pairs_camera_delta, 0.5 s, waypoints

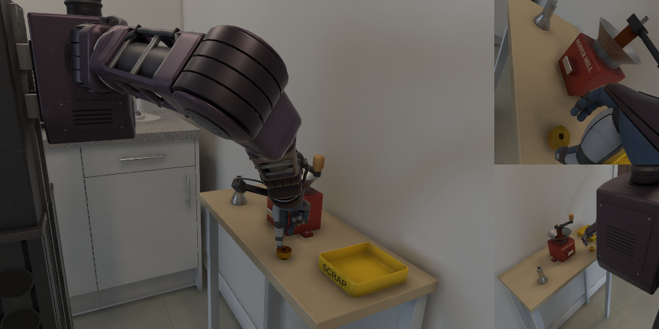R 76 146 710, -1 96 28, 37 -26 89, 44, tips 13 11 104, 20 67 105, 6 67 105, -8 34 49, -18 35 45. Base. Camera 386, 1 -96 -28

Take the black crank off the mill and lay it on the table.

position x=+6 y=-141 z=-23 rotation rx=+0.6 ry=+19.2 rz=+6.6 grip=+2 thumb thumb_x=+0 thumb_y=+0 thumb_z=+0 index index_x=+0 index_y=+1 index_z=+0 middle middle_x=+0 middle_y=+1 middle_z=+0 ring ring_x=+0 ring_y=+0 ring_z=+5 little little_x=+1 little_y=-2 little_z=+5 | base forward=+0 left=+0 turn_left=+0.0
